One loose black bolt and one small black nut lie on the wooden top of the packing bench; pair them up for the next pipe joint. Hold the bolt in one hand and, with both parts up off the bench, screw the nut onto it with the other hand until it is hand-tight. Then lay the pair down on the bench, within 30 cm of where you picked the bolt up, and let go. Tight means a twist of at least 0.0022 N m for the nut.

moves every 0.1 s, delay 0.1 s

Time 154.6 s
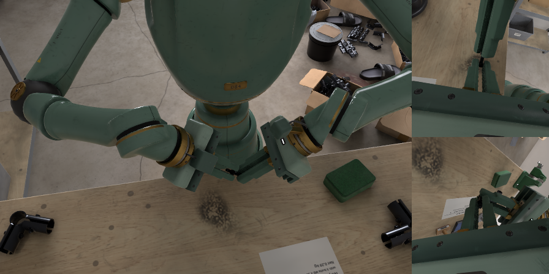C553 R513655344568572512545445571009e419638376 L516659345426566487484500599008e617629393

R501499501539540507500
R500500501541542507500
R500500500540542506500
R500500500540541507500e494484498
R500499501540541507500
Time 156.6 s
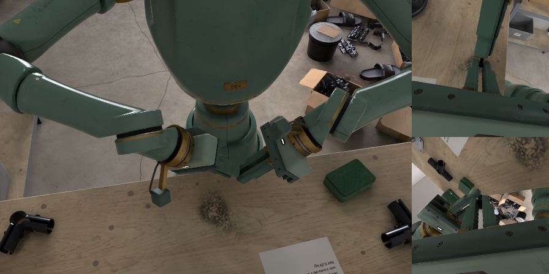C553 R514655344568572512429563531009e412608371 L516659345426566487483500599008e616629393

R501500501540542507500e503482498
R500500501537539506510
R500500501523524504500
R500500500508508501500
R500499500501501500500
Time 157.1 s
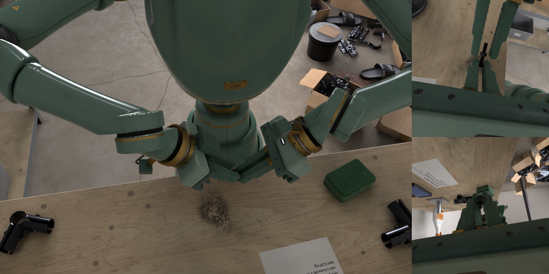C553 R514655344568572512479504598019e413601370 L516659345426566487483501599008e616629394

hold
hold
hold
R500500500483482497500
R500500500466465494500
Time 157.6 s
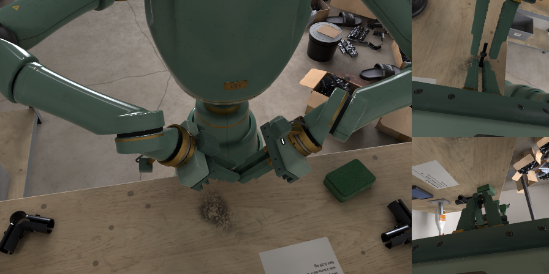C553 R514655344568572512476507597019e413601370 L516659345426566487483500599008e616629394

R500500500460459493500
R500499501459458493500e499513501
R500499501459458493500
R500499501459458493500
R500500501460458493500
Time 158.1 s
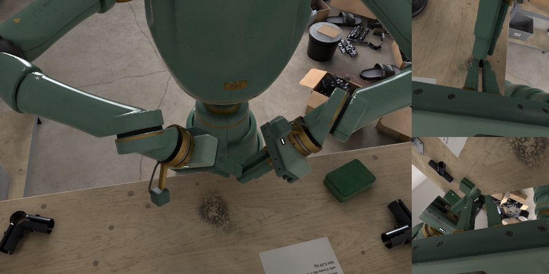C553 R514655344569572512428565524019e412609371 L516659345426566487483500599008e616629394

R500500500460459494500
R500500500459459493500
R500500501460458493500
R500499501460458493500
R500499500459459493500e502510501
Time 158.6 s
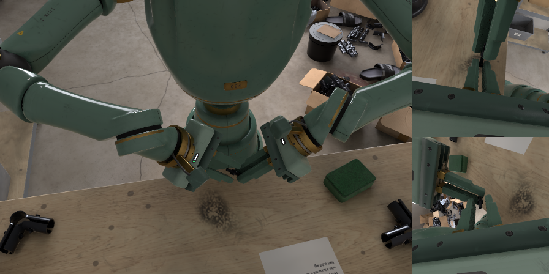C553 R514655344569572513460552424019e412617372 L516659345426566487483500599008e616629394

R500500500459459493500
R500500501459459493500
R500500501459459494500
R500500500460459494500
R501499500460458493500
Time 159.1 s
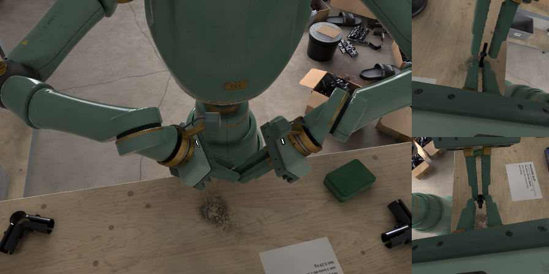C553 R514655344568572512536480409019e413624373 L516659345426566487483500599008e616629393

R501499501459458493500
R500500501459458493500
R500500501459458493500
R500500500460459493500
R500500500459459493500
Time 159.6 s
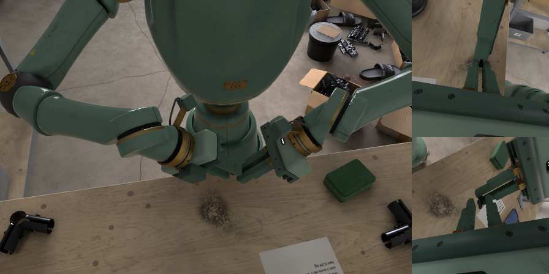C553 R514655344568572513573431496019e416632374 L516659345426566487483500599008e616629393

R500500501459459493500
R500499501462461494481
R500499500477476496500
R500500500493492498500
R500500500499499500500
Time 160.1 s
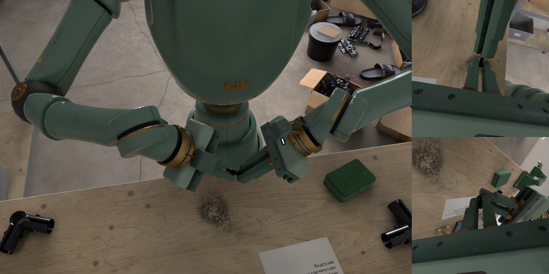C553 R514655344568572512544446571009e419638376 L516659345426566487483500599008e616629393

R500500501503503501500
R500500501517518503500
R500500501532534505500
R500499500539540507500
R500499500540541507500
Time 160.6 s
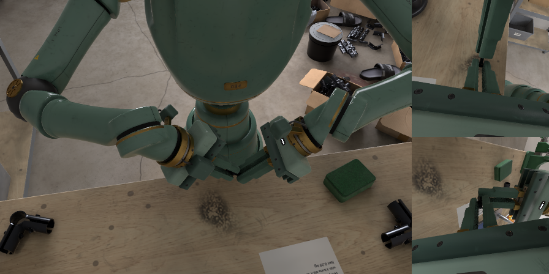C553 R514655344569572512565432533009e418636375 L516659345426566487484500599008e616629393

R501500500541542507500
R500500501541542507500e494484497
R500499501540542507500
R500500501540541507500
R500500501541541507500
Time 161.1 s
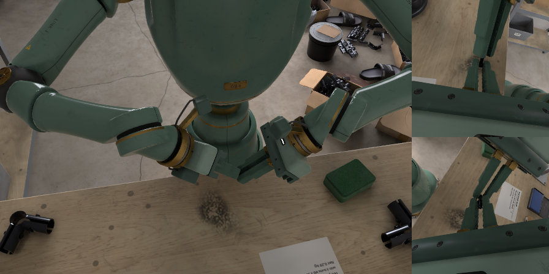C553 R514655344569572512557457430009e414628374 L516659345426566487483500599008e616629393

R500500500541542507500
R501499500540541507500
R500499501540541507500
R500500501540541507500
R500500501541541507500
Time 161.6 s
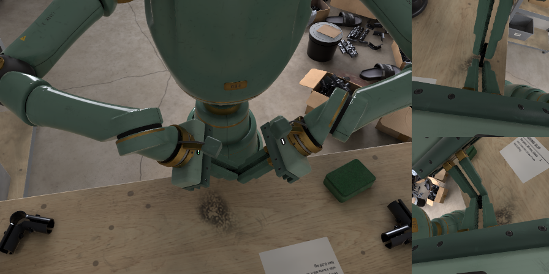C553 R514655344568572512493523403009e413621373 L516659345426566487483500599008e616629394

R500500501541542507500
R501500500541542507500e498484498
R501499501540542507500
R500499501540542507500
R500500501540542506500
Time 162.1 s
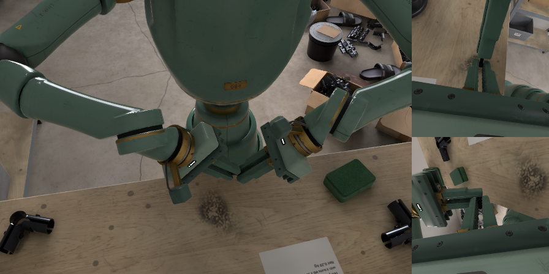C553 R514655344568572512429569487009e412613371 L516659345426566487484500599008e617629394

R500500501541542506500
R500500501540541507500
R501500501540541507500
R501499501541542507500e504481497
R501499501537538506510
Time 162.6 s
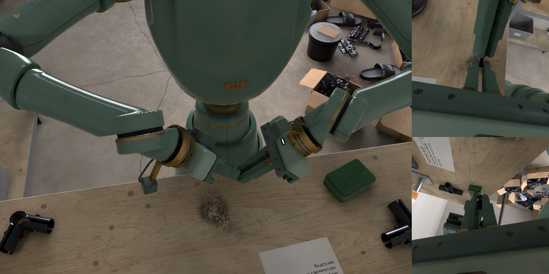C553 R514655344568572512453530583009e412606371 L516659345426566487484500599008e617629394

R500500500522523504500
R500500500508508501500
hold
hold
hold
R500499501482483497500
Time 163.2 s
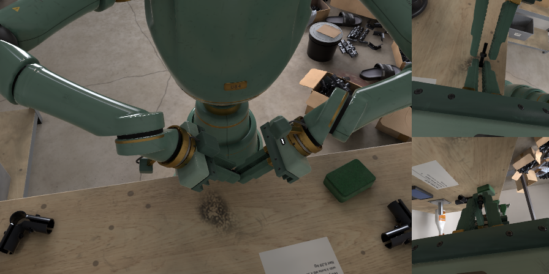C553 R514655344569572512479503598019e413601370 L516659345426566487483501599008e616629393

R500499501465465494500
R500500501460459494500
R500500500460458494500
R500499500460458493500e500513501
R500499501460458493500
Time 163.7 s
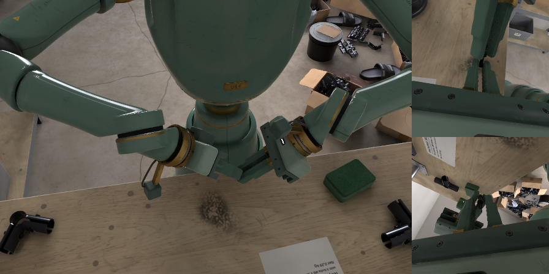C553 R514655344568572512435553555019e412608371 L516659345426566487483500599008e617629393

R500500501460459493500
R500500501459459493500
R500500500459459493500
R500500500460458494500
R501499501460458494500
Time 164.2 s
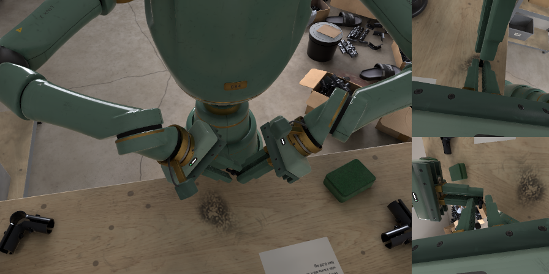C553 R514655344569572512442564450019e412616372 L516659345426566487483500599008e616629393

R501500501459458493500
R500500501459458493500e501511502
R499500501460459493500
R500500500460459493500
R500499500459459493500
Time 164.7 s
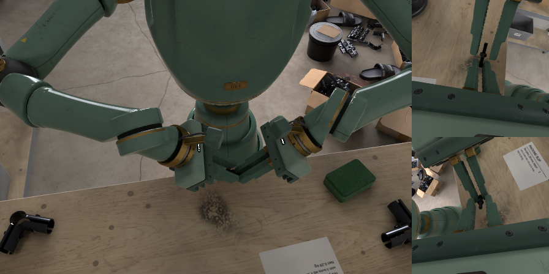C553 R514655344569572512514504401019e413623373 L516659345426566487483500599008e616629393

R500499500459458493500
R500500501459458494500
R500500501460459493500
R500499501460459493500
R500500500460459493500
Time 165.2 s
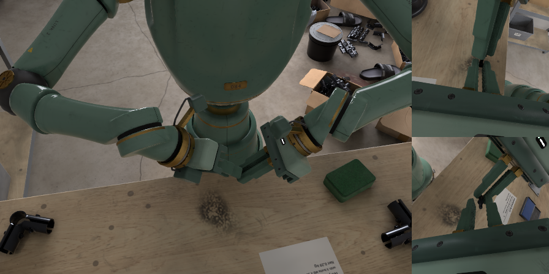C553 R514655344568572513571439464019e415631374 L516659345426566487483500599008e616629393

R500500500459458493500
R501500501459459493500
R501500501462462494481
R500499500477476496500
R500499500492491499500
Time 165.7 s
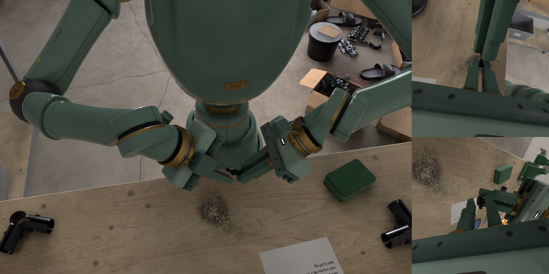C553 R514655344568572512550442565018e419638376 L516659345426566487483500599008e616629393

hold
R500499500503503500500
R500499501517518502500
R500500501533534506500
R500499500540541507500
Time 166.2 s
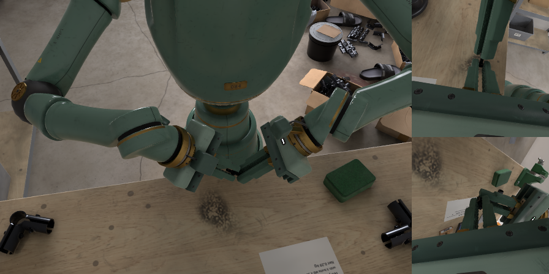C553 R514655344568572513547443567009e419638376 L516659345426566487483500599008e617629394

R500499500540542507500
R500499500540542507500
R500499501540542507500
R500499501540541507500e494483497
R500499500541541507500
